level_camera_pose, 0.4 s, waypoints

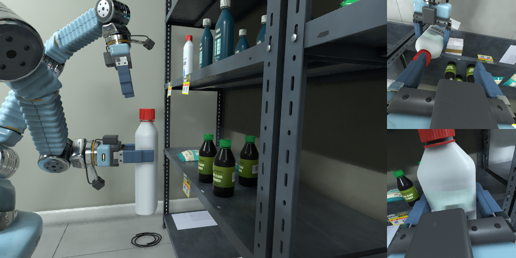R -118 136 637, 98 0 22, 22 0 -98, 83. L -188 -26 702, 19 98 -3, -21 7 97, 94. Camera 307, 0 11 99, 100 -2 0
R471534409598500522522500402083 L453494426519598497479507597094

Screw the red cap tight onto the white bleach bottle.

R493532399600499499499500400073 L452493427520598497479507598094
